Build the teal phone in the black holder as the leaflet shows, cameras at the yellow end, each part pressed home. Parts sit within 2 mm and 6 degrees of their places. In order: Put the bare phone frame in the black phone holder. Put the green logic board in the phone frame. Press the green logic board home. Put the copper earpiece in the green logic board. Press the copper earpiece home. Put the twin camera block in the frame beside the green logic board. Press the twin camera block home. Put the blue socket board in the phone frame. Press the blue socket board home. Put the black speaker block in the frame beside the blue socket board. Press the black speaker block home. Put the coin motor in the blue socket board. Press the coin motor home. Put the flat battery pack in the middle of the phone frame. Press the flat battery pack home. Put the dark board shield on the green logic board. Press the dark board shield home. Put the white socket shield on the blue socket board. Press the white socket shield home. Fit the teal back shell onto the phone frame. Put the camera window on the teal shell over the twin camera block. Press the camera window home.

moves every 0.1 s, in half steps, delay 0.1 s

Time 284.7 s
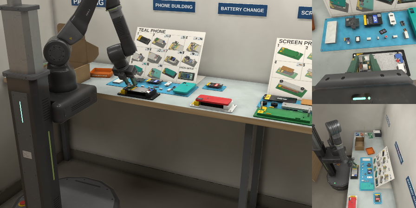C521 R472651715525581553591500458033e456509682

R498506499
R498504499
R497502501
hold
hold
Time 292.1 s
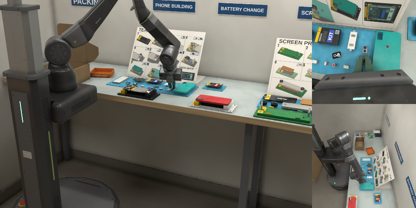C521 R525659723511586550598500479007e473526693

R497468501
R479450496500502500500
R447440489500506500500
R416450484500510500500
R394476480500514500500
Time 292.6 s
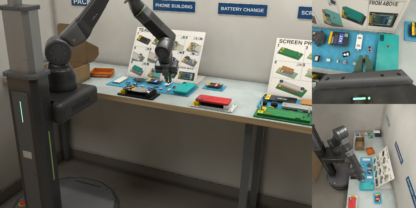C521 R518648721512586550597500476007e465518692

R383494479500514500500
R381500478500514500500
R381500478500514500500
R381500478500514500500
R389500479500512500500
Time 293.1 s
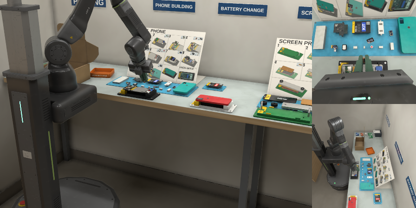C521 R487647716519586548593500463007e451506689

R404504482500508500500
R428512488
R456520493501502503500
R481520497
R494510499
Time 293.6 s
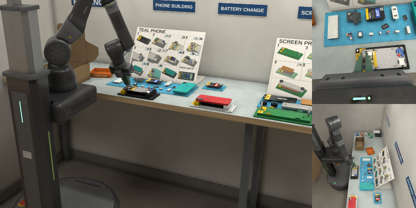C521 R467650713522586546590500457007e448505685

hold
hold
hold
R499502502497500492500
R497506501496500487500
R498508499496500491500
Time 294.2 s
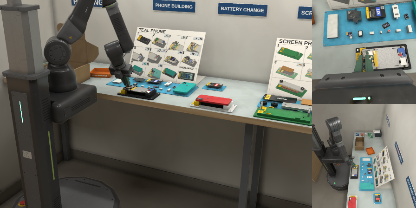C521 R467651713523586546591498458007e451506684

hold
R497502501
hold
R498500499
hold
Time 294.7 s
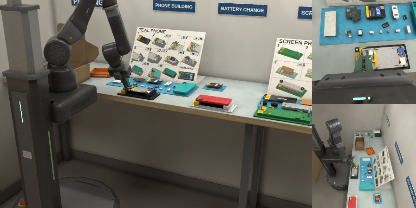C521 R467652713527586544590494458007e453507684

R500500500500500500506
hold
hold
hold
R502498501
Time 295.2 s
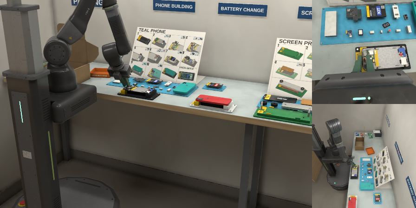C521 R467652713526586544590494458012e453508684

R502494501503500504500
R503490499506500510500
R500494500504500509500
R499498502
hold
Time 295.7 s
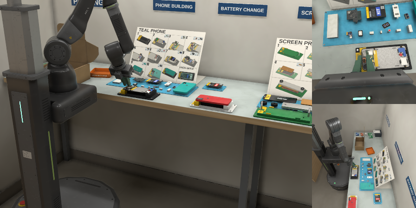C521 R467651713522585547591500458013e452506684

hold
R495498502498500499487
R491500504
R492500503
hold
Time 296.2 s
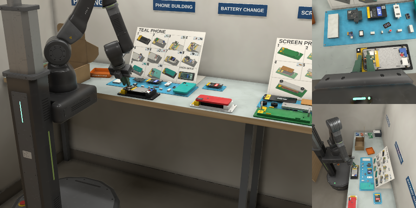C521 R466651713522586546591500458011e451506685

R498504499
R499510502
R501512503
R499510502
hold
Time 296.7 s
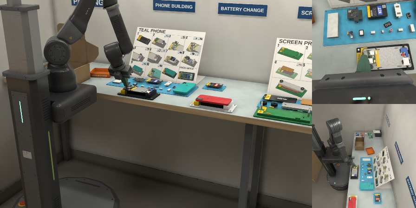C521 R466652713522586547591500458000e453507685

R499512502
hold
R499510502
R499506502
R499504502
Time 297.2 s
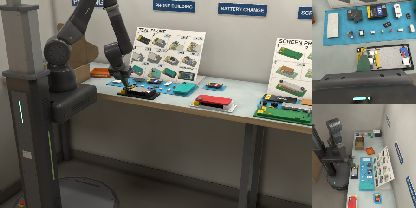C521 R466652713522585547591499458000e453508684

R499502502
hold
hold
R509484505502502496535
R521468506504506493500
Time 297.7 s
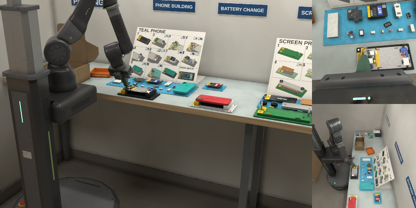C521 R467652713522586546591499458000e453507685

R541470512505520498500
R559484517508536506500
R567494518511544510500
R564498515510546512500
R560498515504546509500
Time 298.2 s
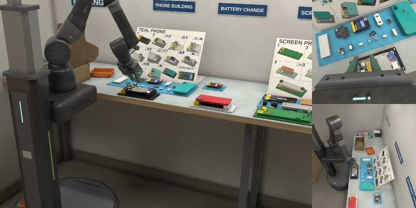C521 R481647717532583545575506435035e448504686

R557498516496540503500
R556498517481526488500
R556500517465514476500
R555500519460510473500
R555496519464514473500
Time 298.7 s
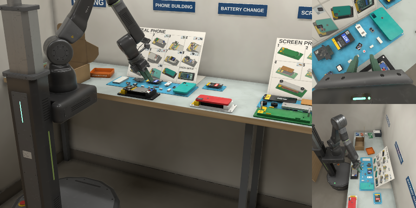C521 R497647721549585521556488418035e447506696

R558494518480530478500
R558496514498546486500
R558498509514556489500
R557498511524560492500
R557498511529560492500
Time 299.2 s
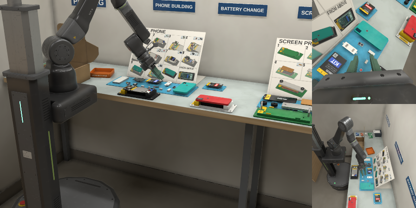C521 R513647725563578494519478404035e450512708

R557498511529560492500
R559508512526554493500
R556518513521546495500
R538528508512528499500
R516530504
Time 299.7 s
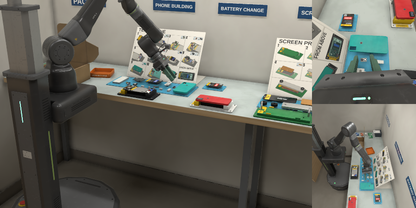C521 R529650728561577481469500405035e459519711

R503518499500500500500
hold
R496498500500500500500
hold
hold
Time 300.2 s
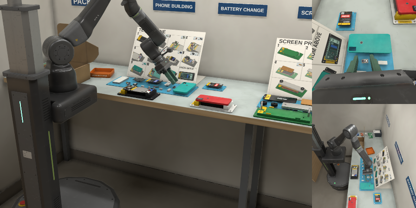C521 R530653728560578480468500405035e462523713

R498510499
R499522497
R496526498
R496520498
hold
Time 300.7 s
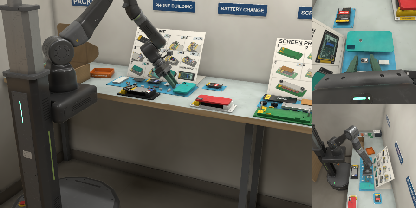C521 R529658728559578480468500405035e464526714

R498502499
hold
hold
R498498499500500500484
hold
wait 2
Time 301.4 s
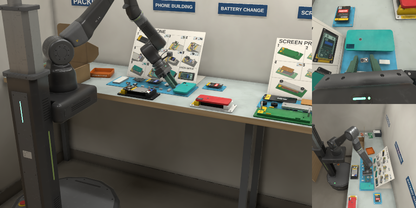C521 R530659728559578480468500405035e465527715

hold
hold
R498494499
R496478498501500498495
R494460499500496496500
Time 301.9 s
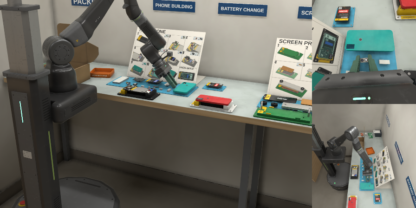C521 R530658728560578480468500405023e465527715

R482446495493478496500
R469444491484462496500
R457458487478452500500
R453478487473446504500
R450490484472444506500
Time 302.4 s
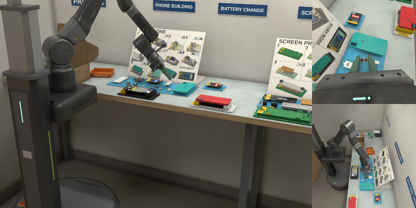C521 R522646726565575489497488401023e455516711

R448496483474444507500
R446498483484448510500
R446500482495454513500
R447502480516468517500
R448502478531482523500
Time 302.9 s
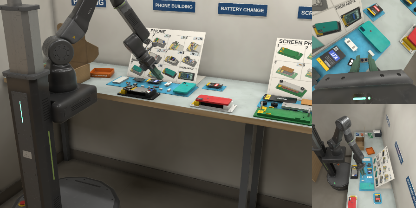C521 R509646722559580509544477413023e449509704

R449502476539490524500
R449500476539490524500
R448498478527482514500
R446498482514470503500
R446498483504464493500
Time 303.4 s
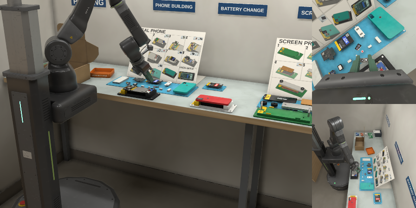C521 R495646716541582541558511420023e450506688

R446500482497462489500
R446502482496462487500
R446502482497462485500
R446500482497464485500
R442500482498468486500
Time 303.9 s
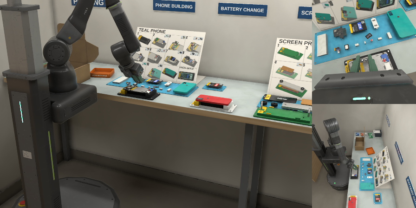C521 R481646712533578552583501445023e452506680

R437504479500478491500
R440508476501486498500
R455518482500494504500
R475524492499498506500
R489516499500500504500
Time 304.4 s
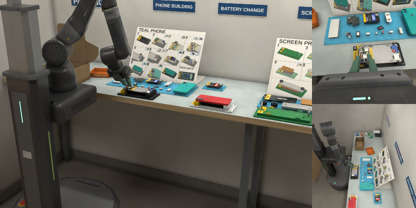C521 R468648707529577557591498458023e456509671

hold
hold
hold
R500500500
hold
R500500500
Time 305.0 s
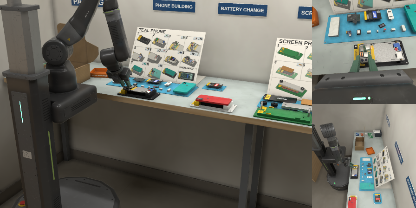C521 R467650707527578557591500458023e458511671

hold
R499502502
hold
hold
hold
R499502502
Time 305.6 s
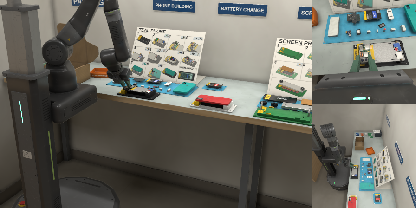C521 R467651707527578557591500458023e459511671

R497504501499500502500
R497506501
R497506501
hold
hold
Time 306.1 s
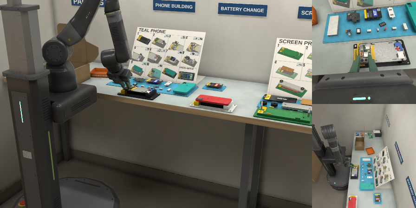C521 R467652707526578557591500458023e461512671

hold
hold
hold
R497498501
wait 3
R497500501500500500510
R497500501500500500506
hold
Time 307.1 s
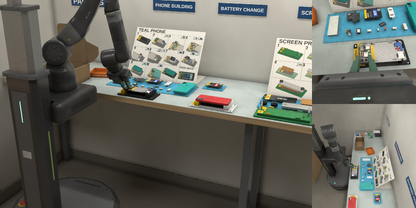C521 R467652707526578557591500458023e461512671

hold
R500494500
R499486502
R499486502
hold
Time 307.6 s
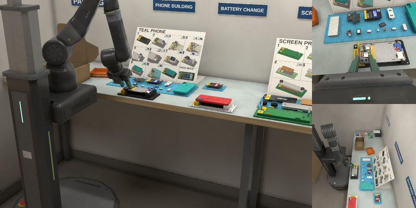C521 R467651707526578557591500458029e459511672

hold
hold
hold
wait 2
R497498501501500498480
hold
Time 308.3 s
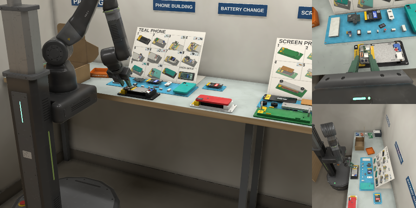C521 R467650707526578557591500458029e458510672

R497500501500500500500
hold
R500500500
hold
R499502502
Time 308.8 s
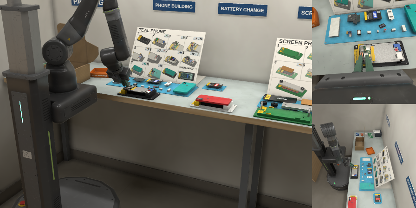C521 R467650707526578557591500458008e458510672

R499508502
R499514502
R500520504
R501522507
hold
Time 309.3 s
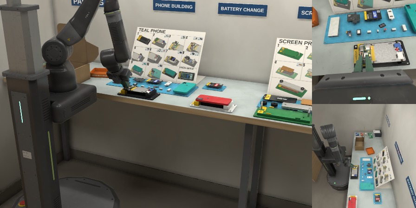C521 R467651707527577558591500458008e461512671

hold
hold
R500516504
R499506502
R497502501
hold
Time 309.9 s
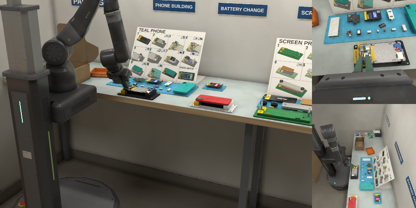C521 R467651707527577557591500458008e460512671

hold
R498486513498500499525
R498472530
R497474563497500501500
R497488595496500503500
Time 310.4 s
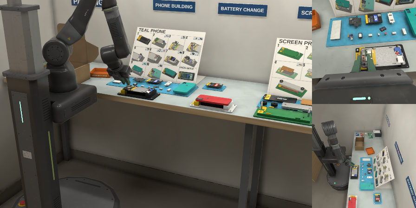C521 R467648710527578557591499458016e455508675

R498496614496500503500
R498500614496500503500
R497506597496498503500
R497514577497498501500
R499524547
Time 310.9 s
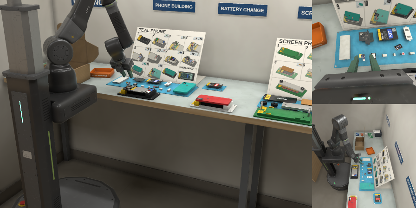C521 R467648739525581554591500458033e447506698

R499528520
R500518504500500500500
hold
hold
hold
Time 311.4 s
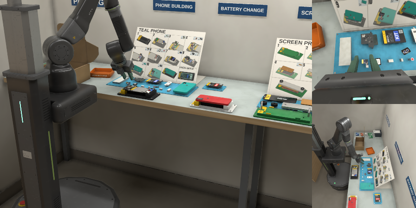C521 R467652744525581553591500458033e451511704

R498508499
R499518497
R499520497
R499514497
R498506499
hold
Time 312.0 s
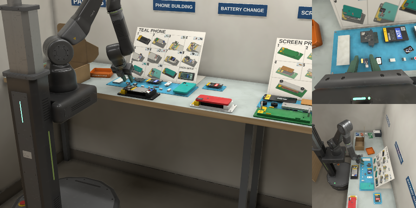C521 R467656743524581553591500458033e456515705

hold
R498500499500500500484
hold
hold
hold
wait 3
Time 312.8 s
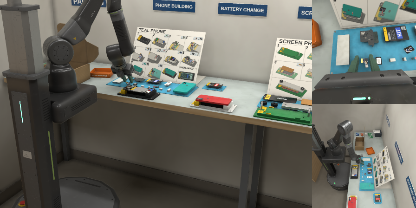C521 R467656743524581553591500458031e457515705

hold
R498490499501500498495
R498474499
R509460487500500500500
R526454466
R546462445
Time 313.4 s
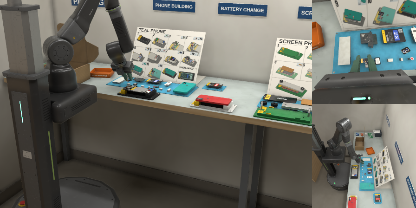C521 R468652742525581554591500458021e451510703

R559480429
R566494419
R567500417
R566500419
R565500421
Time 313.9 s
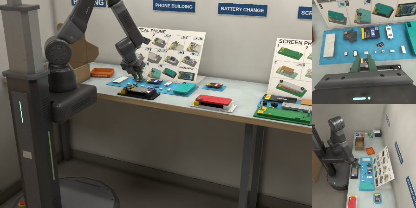C521 R483647724524581554591500458021e451506689

R559504429
R548508441
R533512458498502499500
R519518476
R507518490
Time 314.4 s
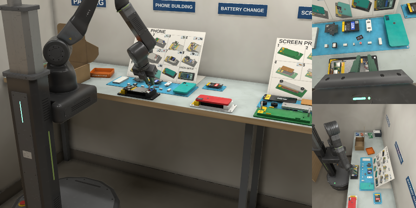C521 R497648706525581553591500458021e457510678

hold
hold
hold
R498502499
R500506500500502500500
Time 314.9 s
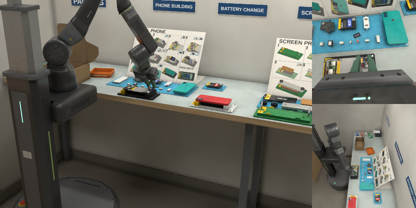C521 R499651705525581553591500458021e460512678

R500508500
R497506501
hold
hold
hold
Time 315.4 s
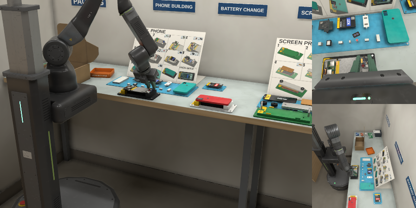C521 R499652705526581553590500457021e461513677

R500500500502500501510
R500500500500500500506
hold
R497500501
hold
hold
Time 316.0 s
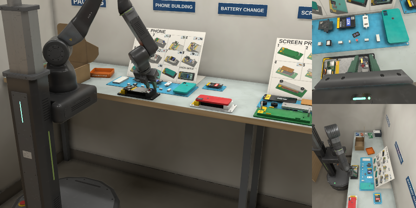C521 R499652705525581553590500457029e461513677

hold
R497494501
R497490501
R498492499500498500500
R498496499
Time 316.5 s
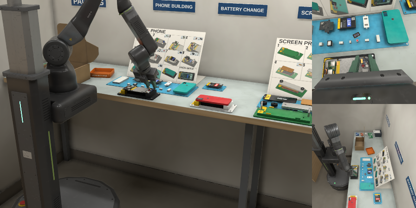C521 R499651705525581553590500457027e460512678

hold
hold
R497498501501500498482
hold
hold
R500500500
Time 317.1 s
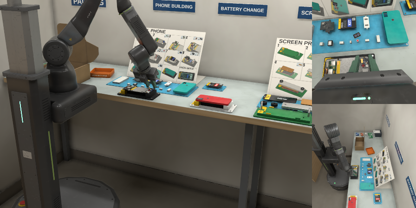C521 R498651705525581553590500457027e460512677

hold
hold
R497502501
R497508501
R499514502
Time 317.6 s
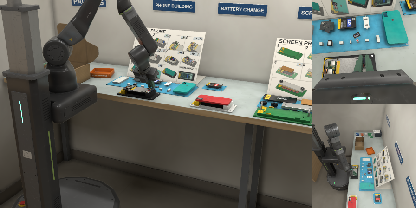C521 R499651705525581553591499458008e461512677

R501520503
R502524505
R502524505
hold
hold
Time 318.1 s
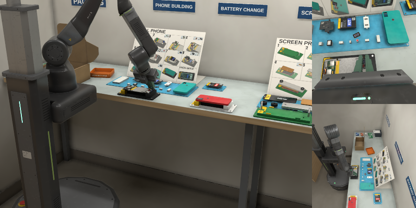C521 R499652705526580554591499458008e462513677

R500518504
R499508502
R498504499
hold
hold
hold
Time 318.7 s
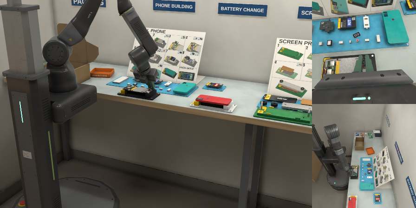C521 R499652705526580554591500458008e461513677

hold
R493486510499500502521
R483468525
R460470556
R439484584
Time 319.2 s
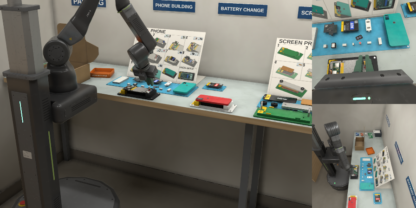C521 R496648708525581553591500458008e458510679

R431494600
R429498599
R436506586
R448514570
R468524544
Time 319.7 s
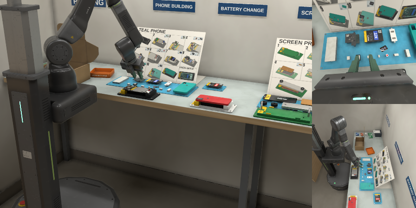C521 R479648733525581553590500457029e449507694

R486530520
R495520504
hold
R498500499
hold
